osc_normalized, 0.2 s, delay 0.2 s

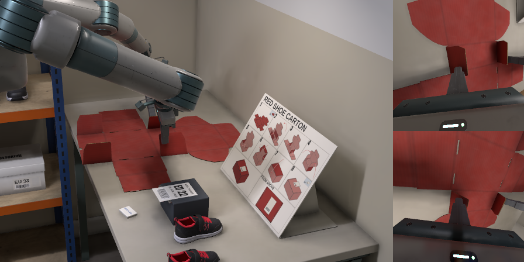R 638 44 61, 21 30 -93, 30 88 36, 0. L 713 249 62, -3 -37 -93, -31 -88 36, 0. Base. Camera -313 -1428 898, 54 73 -42, 81 -58 3

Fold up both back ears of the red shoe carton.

[0.011, 0.030, -0.066, 0.015, -0.009, 0.001, 1.00, -0.010, -0.025, -0.066, -0.025, 0.014, 0.000, 1.00, 0.000, 0.000, 0.000]
